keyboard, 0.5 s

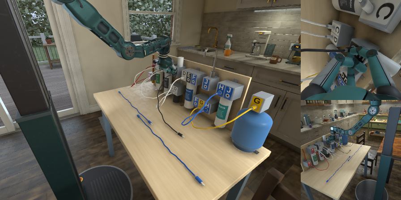R 158 320 1031, 54 75 39, 74 -64 22, 13, tips 0 29 107, 5 3 148, -8 4 149. Base. Camera 579, 0 46 89, 100 0 0

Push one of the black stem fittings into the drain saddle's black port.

> z23 index 28 16 11 middle -28 17 9
